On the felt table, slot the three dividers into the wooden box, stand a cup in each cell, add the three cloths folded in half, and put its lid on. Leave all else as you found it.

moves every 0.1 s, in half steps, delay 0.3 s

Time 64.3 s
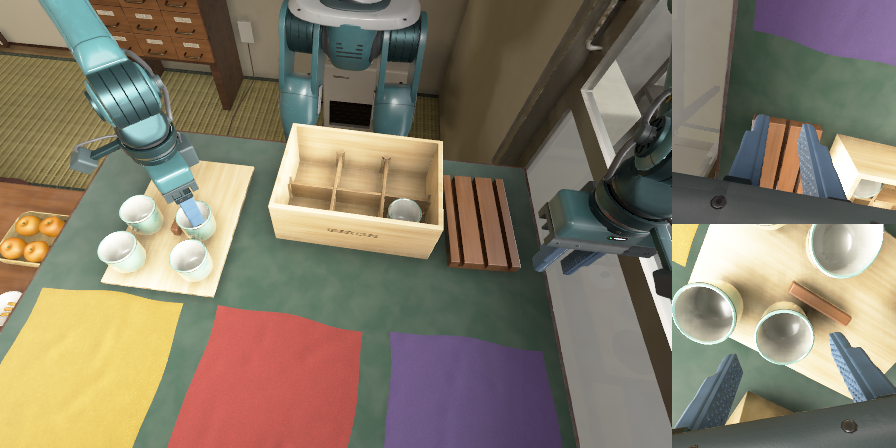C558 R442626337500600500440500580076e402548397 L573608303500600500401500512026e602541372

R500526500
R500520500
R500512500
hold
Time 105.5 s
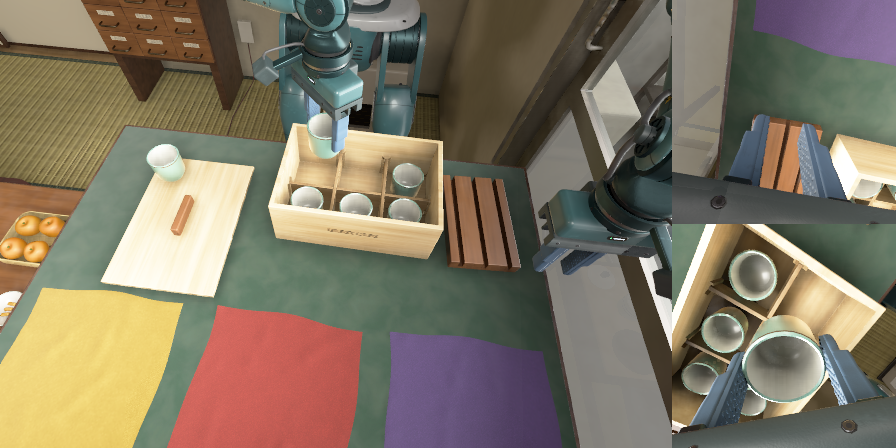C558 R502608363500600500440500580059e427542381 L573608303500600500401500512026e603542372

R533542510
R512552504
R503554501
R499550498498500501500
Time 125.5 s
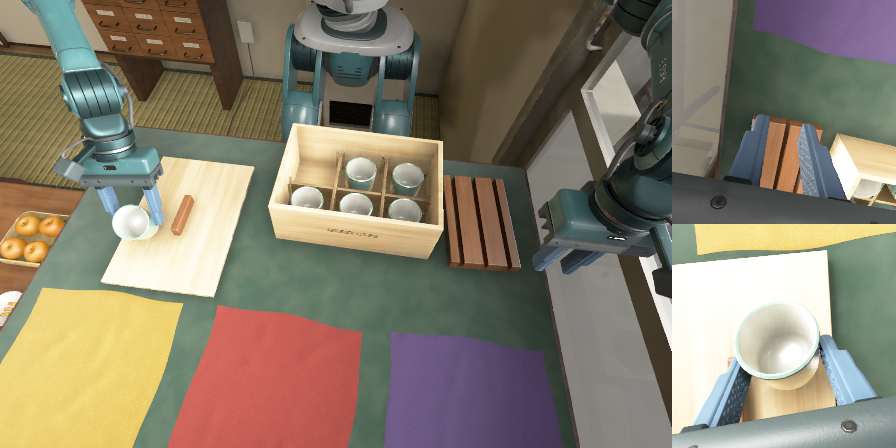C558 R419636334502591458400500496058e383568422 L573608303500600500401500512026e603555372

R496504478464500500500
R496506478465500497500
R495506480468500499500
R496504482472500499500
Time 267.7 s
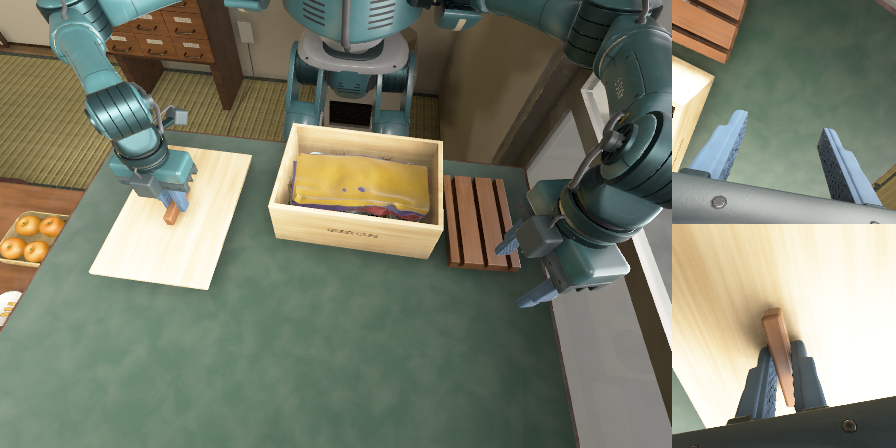C558 R433637344500600500599500488014e391586407 L559608299490600499515500401061e591565369

R504470501499496498500
R503468501500494500500
R503466501500494500500
R505466502500494500500
R504466501500494500500
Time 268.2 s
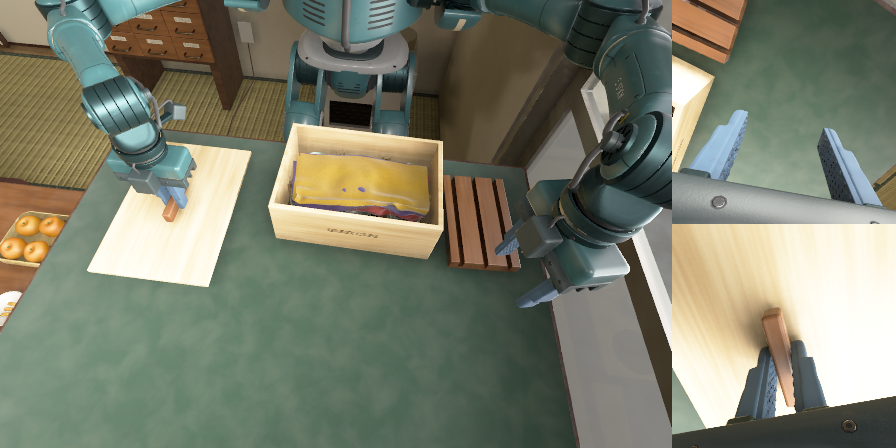C558 R433634344500600500599500489014e392585407 L559608299490600499515500401061e591565369

R504466501500494500500
R504466501500496500500
R505466502500496500500
R507466502500494500500
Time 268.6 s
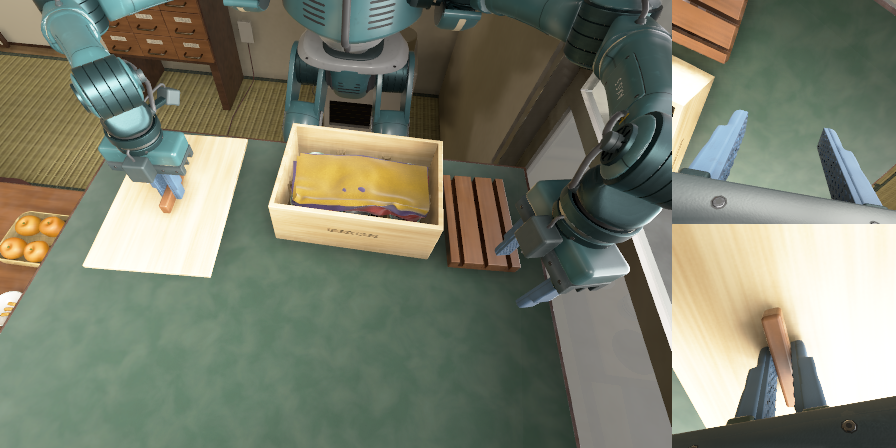C558 R434627344500600500600500494014e392583406 L559608299490600499515500401061e591565369

R511468502500492500500
R516470503500492500500
R520472503500490500500
R531476504500482500500
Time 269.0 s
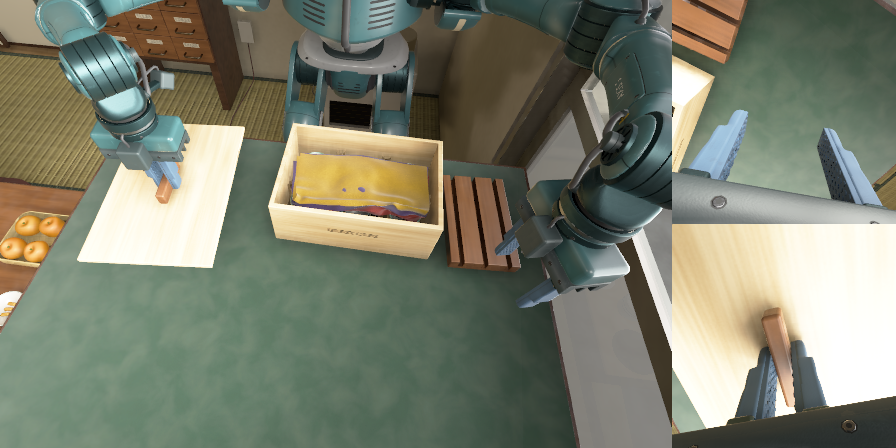C558 R435621345500600500600500498014e393580405 L559608299490600499515500401061e591565369

R540480505500472500500e511480490
R547486507500470500500e514476486
R549490508500472500500e517482483
R549496506500474500500e517490483
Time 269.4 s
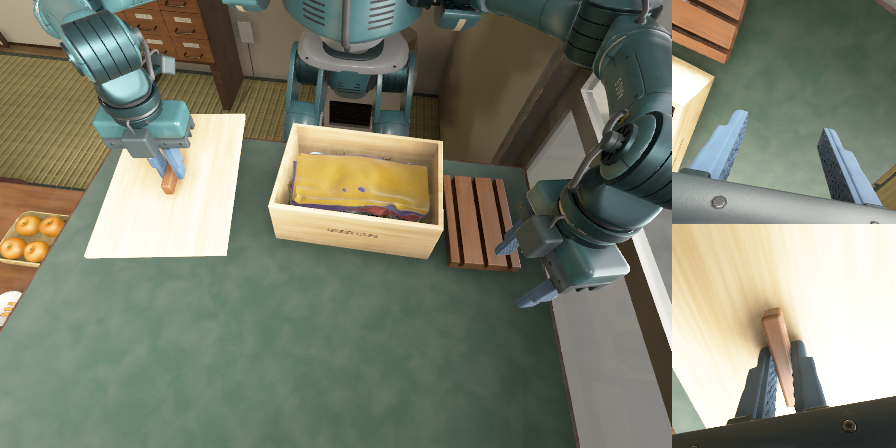C558 R440615345500600501600500506014e395578403 L559608299490600499515500401061e591565369

R551498505499474498500
R551496505500474500500
R551496507500474500500
R549496506500474500500
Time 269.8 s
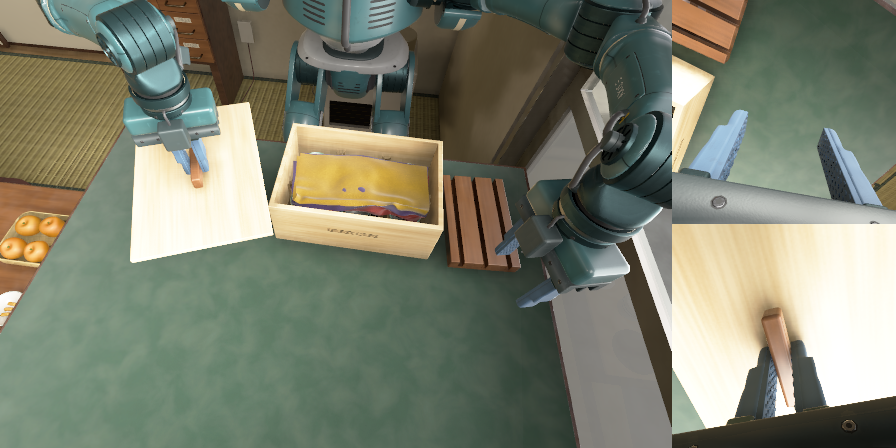C558 R450613347500600500596500527014e398575400 L559608299490600499515500401061e591565369

R549498506500474500500
R549496506500474500500
R549496506500474500500
R549496506500474500500
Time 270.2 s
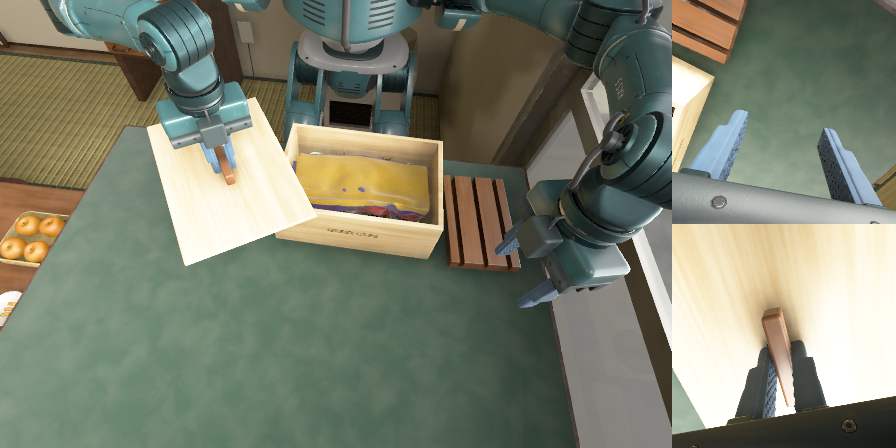C558 R460613348500600500589500545014e403574395 L559608299490600499515500401061e591565369

R551498505500474500500
R551498507500474500500
R549496508500474500500
R549496506500474500500
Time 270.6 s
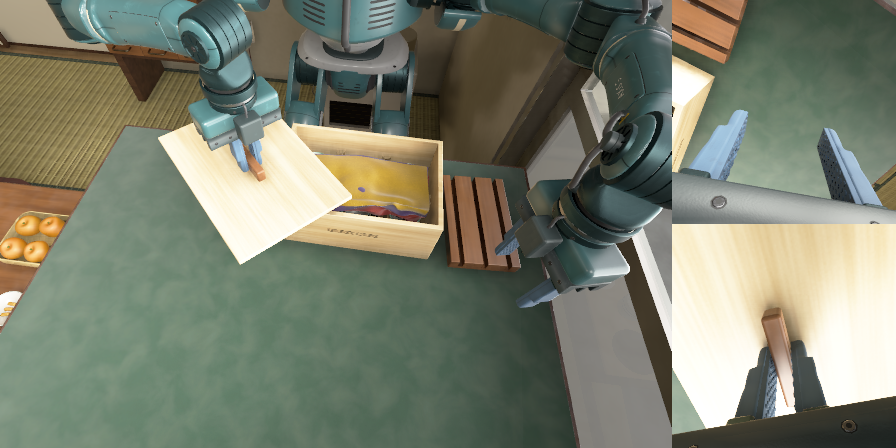C558 R471613349500600500579500562014e409574391 L559608299490600499515500401061e591565369

R551496505500474500500
R551498505500474500500e533482486
R549496506499474498500e534474488
R549496506499474498500e536480487
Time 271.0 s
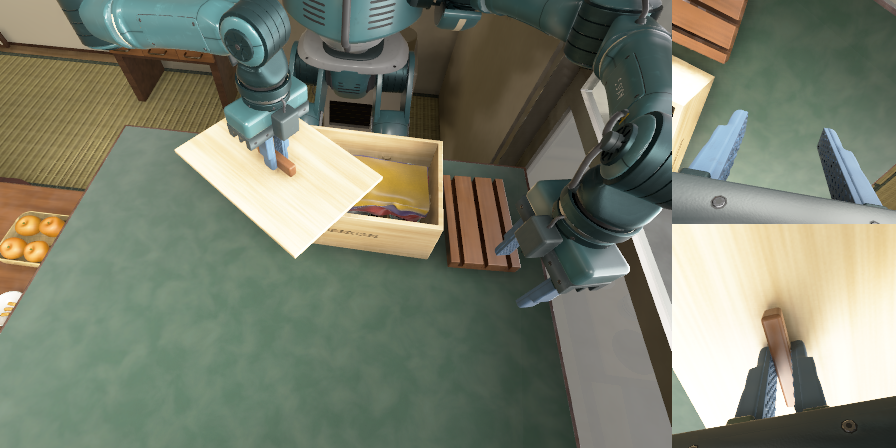C558 R481613351500600500565500576014e416573386 L559608299490600499515500401061e591565369

R549496508500476500500e538488487
R549498508500476500500e541494485
R551498505500474500500e540494488
R549498506500474500500e542498487
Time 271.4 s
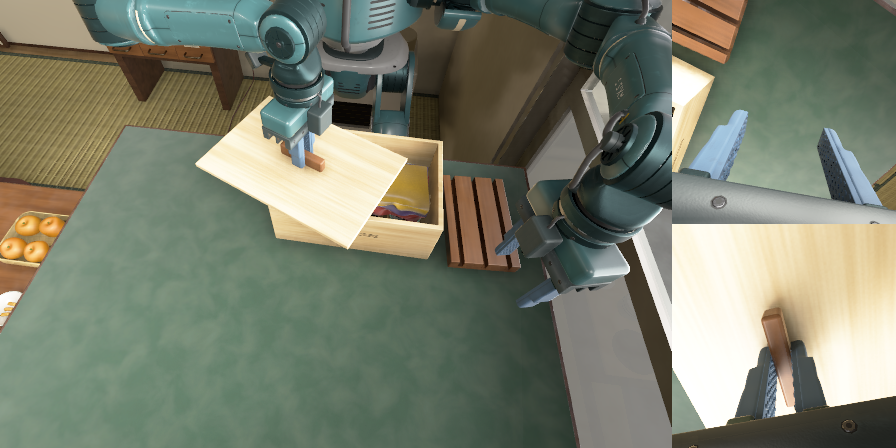C558 R492613352500600500549500587014e424570383 L559608299490600499515500401061e591565369

R549498506500474500500e543496489
R542498506500478500500e537500491
R534502505500482500500e530500494
R527504503500488500500
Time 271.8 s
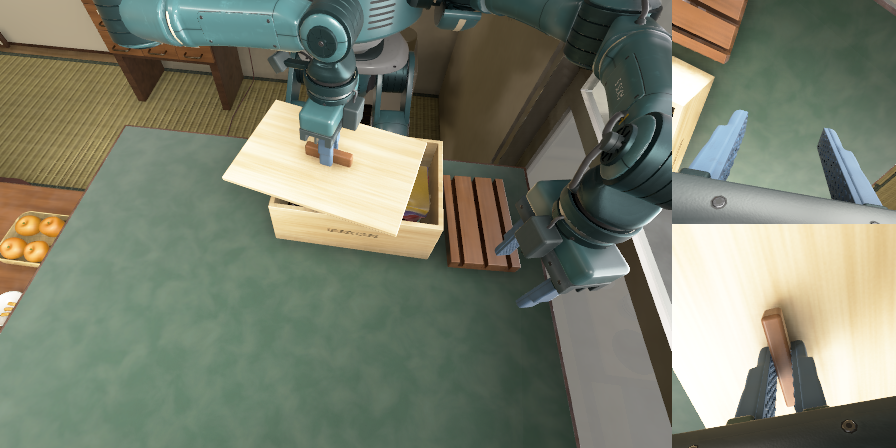C558 R502613354500600500532500595014e432569380 L559608299490600499515500401061e591565369

R522506503500494500500
R520508503500496500500
R520510502500496500500
R518510502500496500500
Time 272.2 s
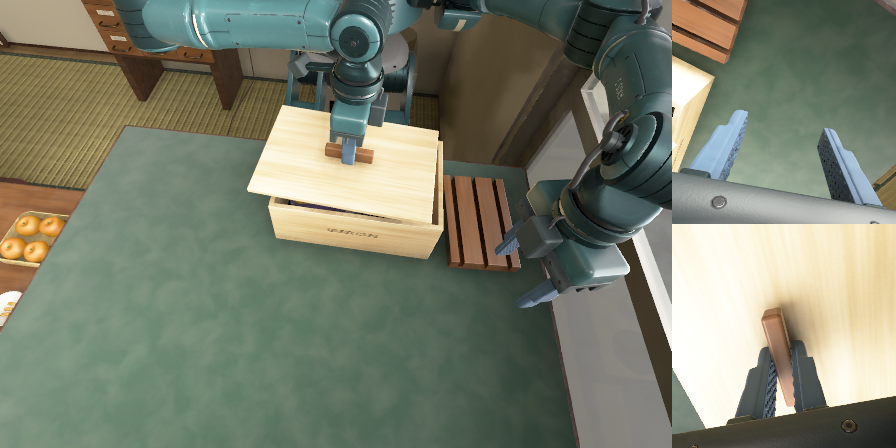C558 R510613355500600500519500598014e439569379 L559608299490600499515500401061e591565369

R515508501500496500500
R509504501
hold
hold
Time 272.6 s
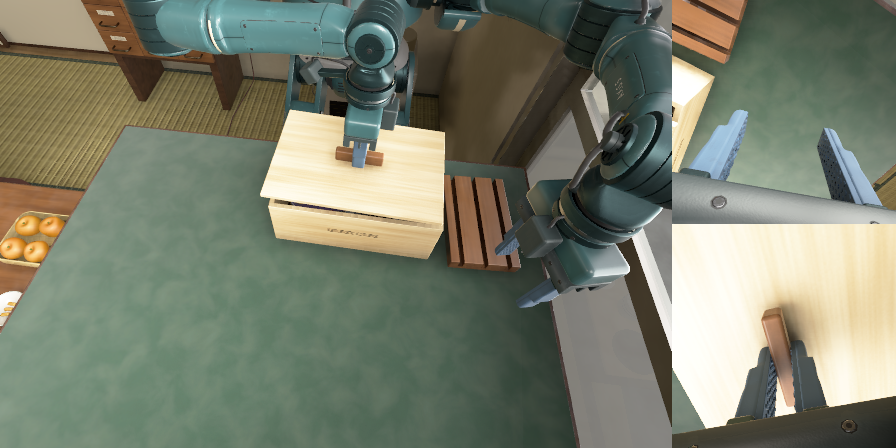C558 R514615355499600501516499599014e443570378 L559608299490600499515500401061e591565369

hold
R500500500499498498500
R498504501
R499508503
R499508503
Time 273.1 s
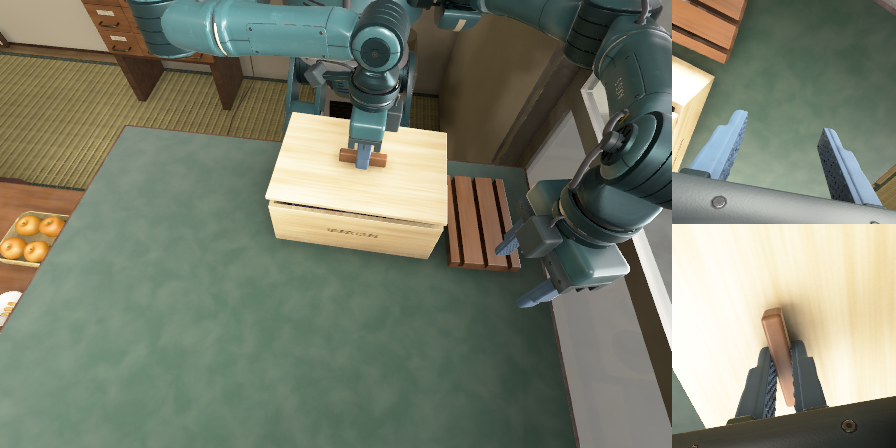C558 R515616355500600501515499599014e444570378 L559608299490600499515500401061e591565369

hold
hold
hold
R500500500
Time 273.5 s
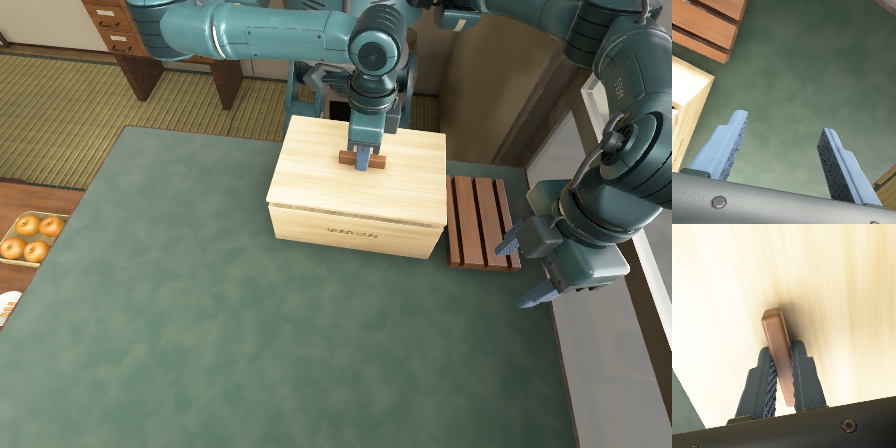C558 R515618356500600500514500599014e443571378 L559608299490600499515500401061e591565369

R500502500
R500504500
R500504500499498498500
R500504500
R498504501
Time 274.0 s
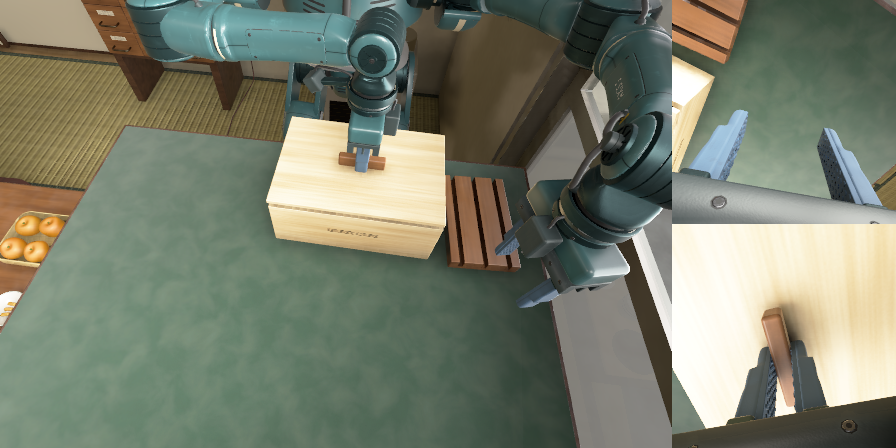C558 R515619356500600500514500599014e443571378 L559608299490600499515500401061e591565369

R500504500
R500504500
R500504500
hold
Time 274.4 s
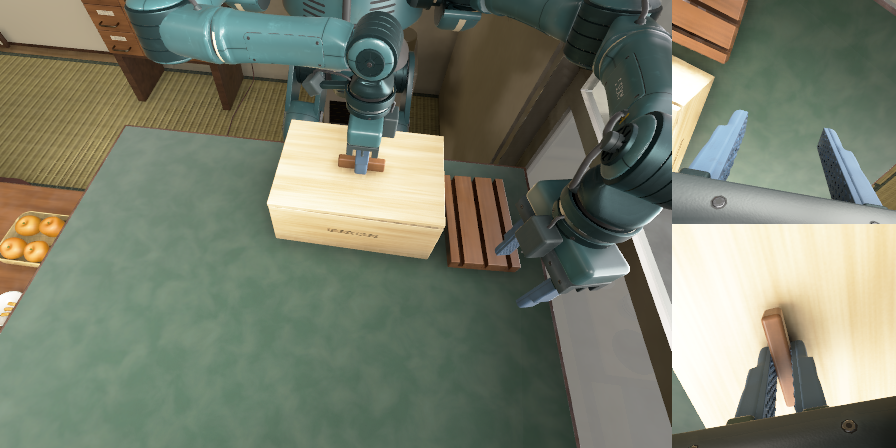C558 R515620356501600500513500599014e442572378 L559608299490600499515500401061e591565369

R500502500500500500500
hold
hold
R500504500
hold
R500506500
R499508498
R499510498
R499512498
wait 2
R499508498
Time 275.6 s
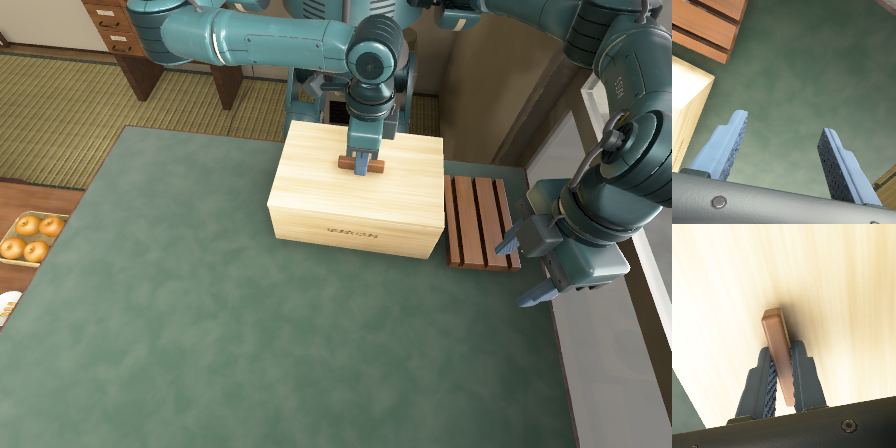C558 R515621356501600500513499599014e442573378 L559608299490600499515500401061e591565369

R500506500
R500502500
R500500500
hold
R500502500500500500530
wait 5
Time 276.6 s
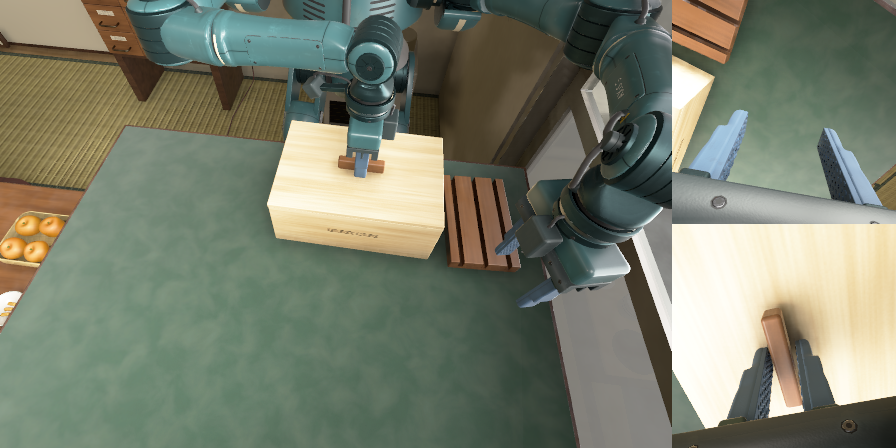C558 R515621356501600501513499599026e442573378 L559608299490600499515500401061e591565369

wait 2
R500490500
R500482500500500500503
R500472500
R498468501
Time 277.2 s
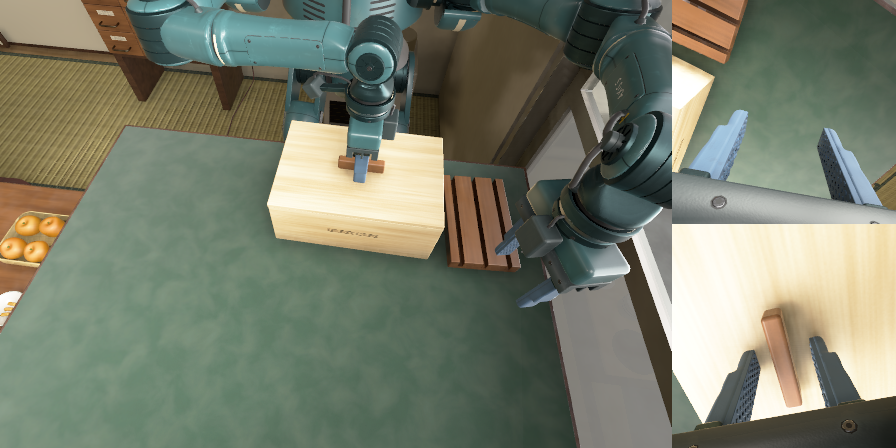C558 R515621356501600500513499599044e442573378 L559608299490600499515500401061e591565369

R496464501
R494464500500500500505
R487468498500502500500
R476472498500506500504
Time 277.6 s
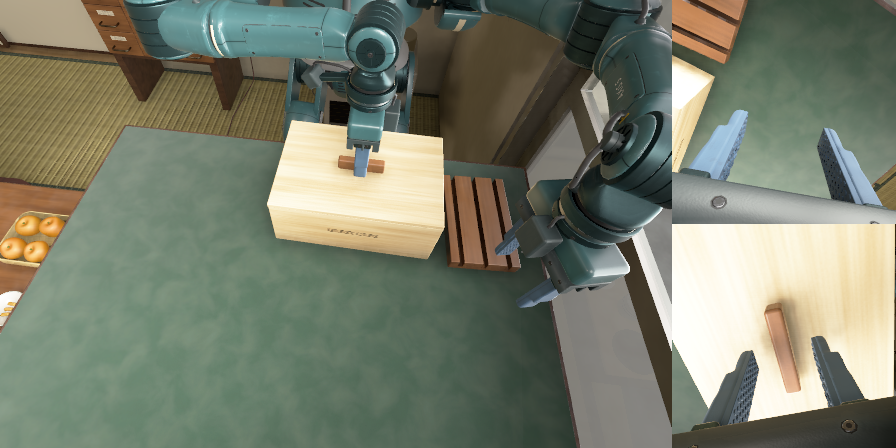C558 R515616356501600500513499599047e443570378 L559608299490600499515500401061e591565369

R457476498499510498500
R442480499499512496505
R432482499499514496500
R429484497499516498505
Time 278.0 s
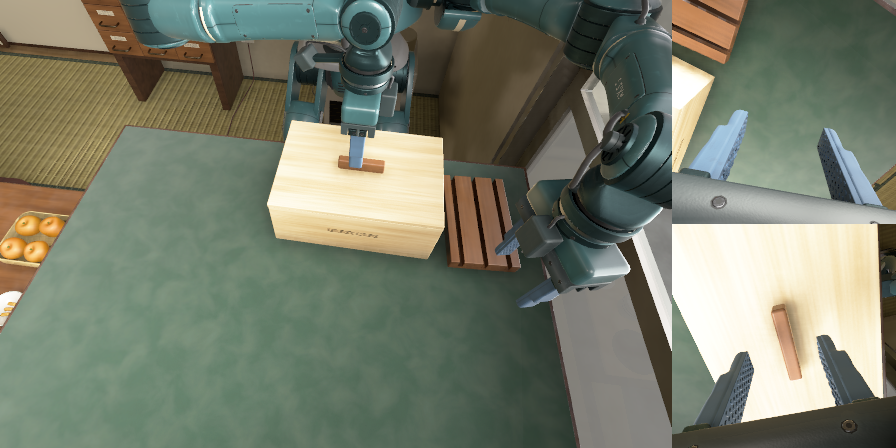C558 R512609356501600500515500599056e441567379 L559608299490600499515500401061e591565369

R427484496499516498500
R427484496499516498505
R427484498499514498500
R427484498499514498504
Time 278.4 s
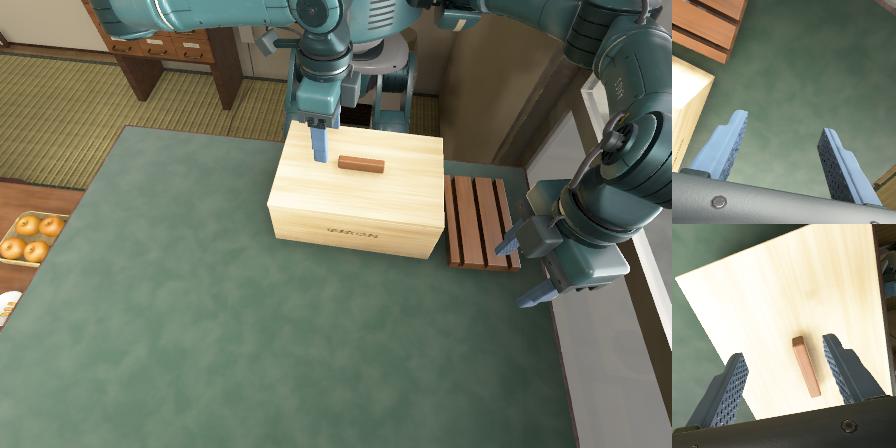C558 R499605355503600499525500597066e428566383 L559608299490600499515500401061e591565369

R427484498499516496500e442494535
R427484498499516496505e444482541
R427484496499516498500e449482541
R427484496499516498505e453492540
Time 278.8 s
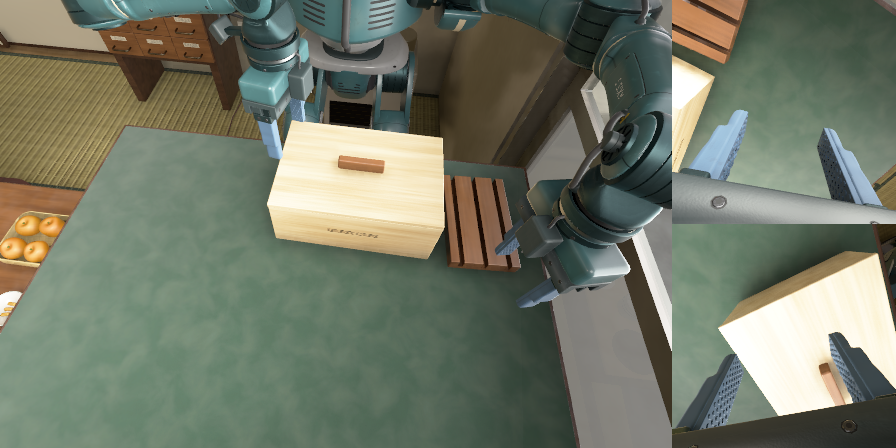C558 R483602354505600498535500594075e415566388 L559608299490600499515500401061e591565369

R429484497499514498500
R429484497499514498504
R434486498499514498500
R442488497499514498500
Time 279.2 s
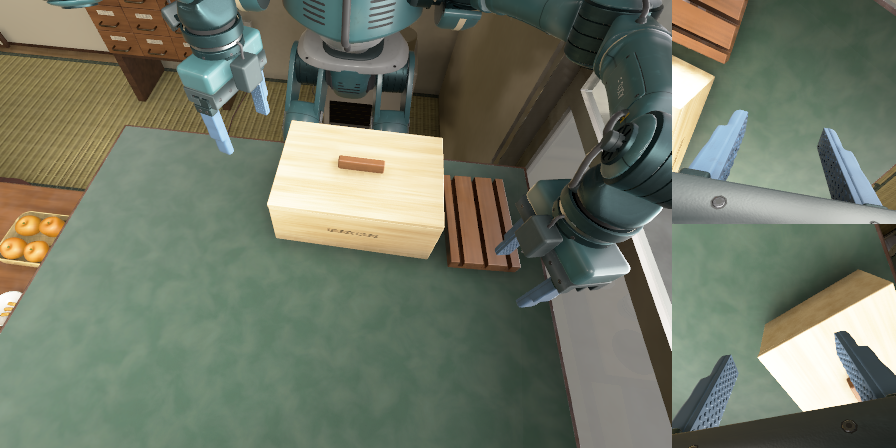C558 R469599353507600496545500589084e404564397 L559608299490600499515500401061e591565369

R457490498499510498500
R472492499499506498500
R487496498
R496500499
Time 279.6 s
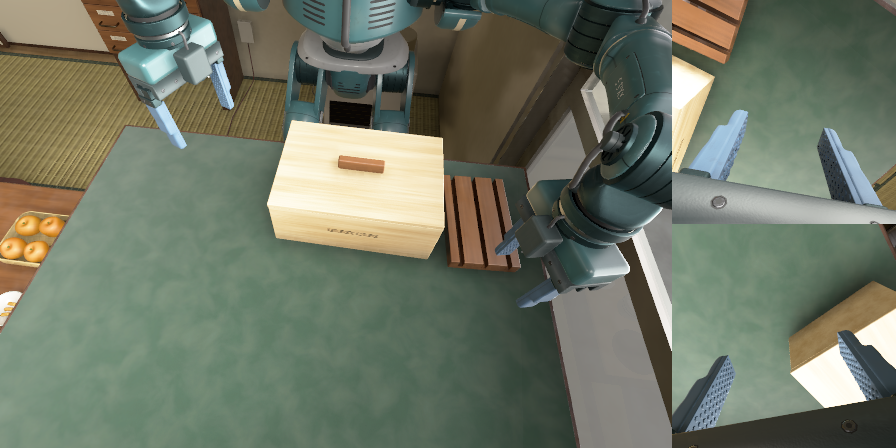C558 R454595353508600495555500583089e396565404 L559608299490600499515500401061e591565369

hold
hold
hold
hold
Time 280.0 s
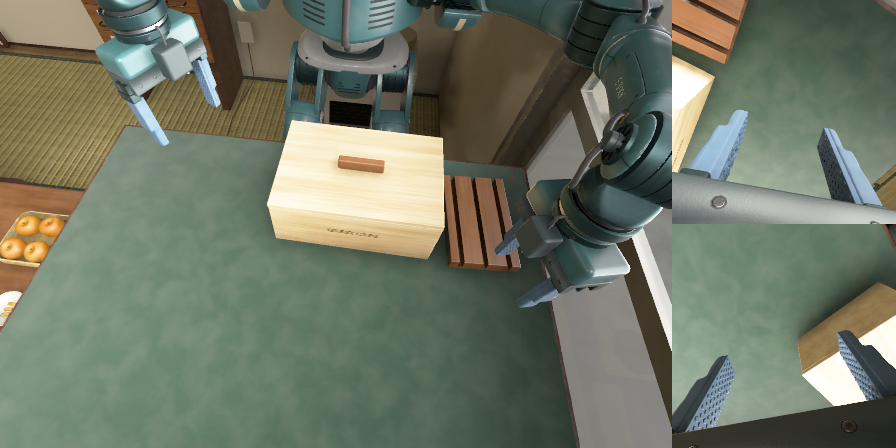C558 R450594353509599494557500582089e394565406 L559608299490600499515500401061e591565369

hold
hold
hold
hold
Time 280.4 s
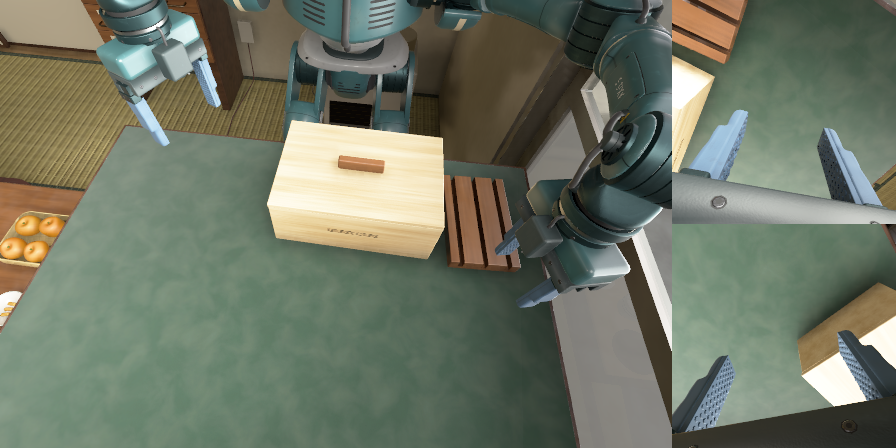C558 R450594353509599494557500582089e394565406 L559608299490600499515500401061e591565369

hold
hold
hold
hold
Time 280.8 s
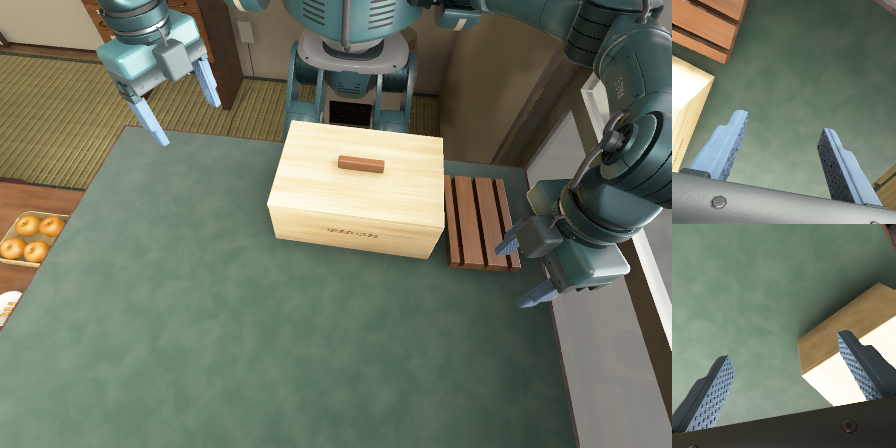C558 R450594353509599494557500582089e394565406 L559608299490600499515500401061e591565369

done
